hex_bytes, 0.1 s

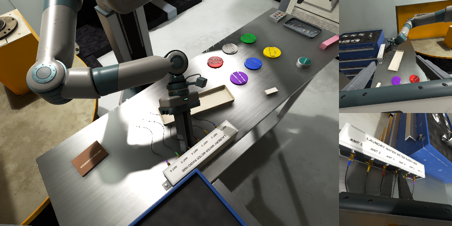R 0 568 236, 10 67 -74, -69 -48 -53, 15. L 300 307 615, -72 38 -58, -64 -5 77, 128. Camera 600, -8 84 54, 100 10 0

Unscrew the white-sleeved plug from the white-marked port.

7FF8017FC9D67F3984E12803802803800800800000
